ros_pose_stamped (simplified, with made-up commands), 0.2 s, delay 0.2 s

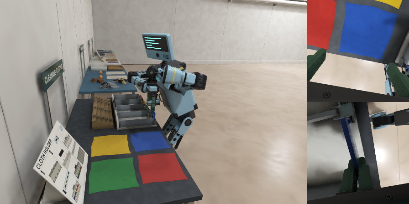R 218 136 79, 0 0 -100, -100 -2 0, 5. L 329 500 311, 0 0 -100, 0 -100 0, 110. Base. Camera 615 1643 743, -24 -91 -34, -97 24 4
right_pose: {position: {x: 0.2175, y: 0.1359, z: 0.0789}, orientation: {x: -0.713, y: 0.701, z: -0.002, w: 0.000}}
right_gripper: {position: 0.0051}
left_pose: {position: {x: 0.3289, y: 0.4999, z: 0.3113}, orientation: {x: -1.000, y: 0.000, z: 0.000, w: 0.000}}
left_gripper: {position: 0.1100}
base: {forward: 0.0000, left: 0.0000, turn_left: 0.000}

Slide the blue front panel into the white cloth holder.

right_pose: {position: {x: 0.2174, y: 0.1357, z: 0.0757}, orientation: {x: -0.711, y: 0.703, z: -0.002, w: 0.000}}
right_gripper: {position: 0.0001}
left_pose: {position: {x: 0.3289, y: 0.4997, z: 0.3113}, orientation: {x: -1.000, y: 0.000, z: 0.000, w: 0.000}}
base: {forward: -0.0002, left: 0.0001, turn_left: 0.000}
